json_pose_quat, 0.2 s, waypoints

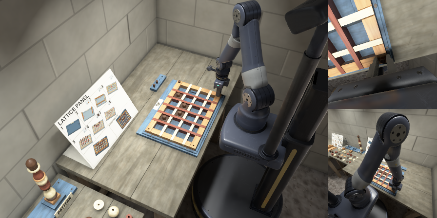R 280 -201 54, -1 -1 -100, 0 -100 1, 24. Base. Camera 36 1026 1227, 30 -61 -73, -90 -43 -1
{"arm": {"position": [0.280, -0.201, 0.054], "rotation": [0.004, 1.000, 0.000, -0.003], "gripper": 0.024}, "base": [0.000, 0.000, 0.000]}

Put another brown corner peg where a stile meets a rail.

{}
